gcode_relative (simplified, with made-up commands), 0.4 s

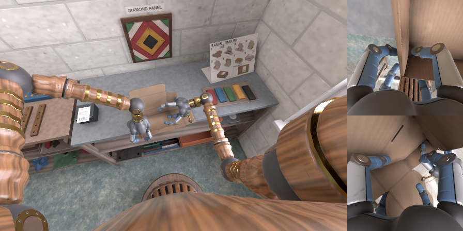R 589 -68 893, 10 91 -41, -1 41 91, 109, tips 0 -63 178, 67 -1 179, 0 65 179, -66 0 179. L 481 116 852, -12 14 -98, 74 -65 -18, 52, tips 0 37 177, 35 -1 176, 0 -35 176, -38 0 177. Base. Camera 98 -14 1694, 49 -11 -86, -22 -97 0

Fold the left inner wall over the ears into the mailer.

T1 G91 G1 X0.0 Y0.0 Z0.0 A0.0 B0.0 C0.0 S133.8
T1 M100 (index) -2.5 1.3 0.0
T2 G91 G1 X-0.6 Y-0.1 Z4.3 A0.0 B0.0 C0.0 S63.7
T2 M100 (thumb) 0.0 2.4 0.9
T2 M100 (index) 2.3 0.9 1.2
T2 M100 (middle) 0.0 -2.0 0.8
T2 M100 (ring) 1.5 0.2 -0.2
